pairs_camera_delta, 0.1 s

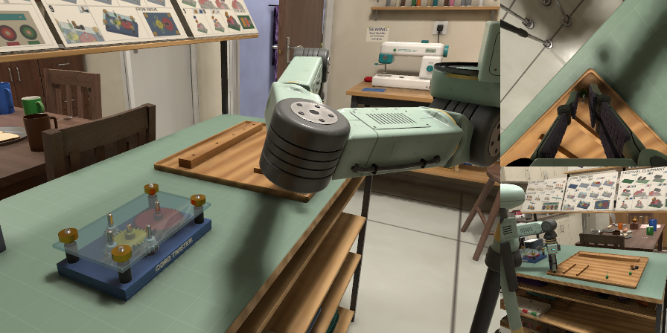R 123 24 883, 0 93 36, -96 10 -27, 17. Base. Camera 384, 0 -93 -36

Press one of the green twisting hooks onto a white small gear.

position x=+1 y=-1 z=+0 grip=-17
